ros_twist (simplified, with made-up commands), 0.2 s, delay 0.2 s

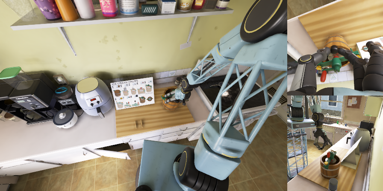R 575 -14 253, 17 3 -99, 0 100 3, 22, tips 0 -26 176, 30 101 173, 0 19 178, -30 109 169. Camera 12 213 1027, 60 8 -80, 13 -99 0

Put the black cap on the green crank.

twist: {linear: {x: 0.228, y: 0.012, z: 0.077}, angular: {x: 0.00, y: 0.02, z: -0.71}}
gripper: {position: 0.007}
thumb: {thumb_x: 0.000, thumb_y: 0.000, thumb_z: 0.000}
index: {index_x: 0.000, index_y: -0.006, index_z: 0.007}
middle: {middle_x: 0.000, middle_y: 0.000, middle_z: 0.000}
ring: {ring_x: 0.000, ring_y: -0.028, ring_z: 0.020}
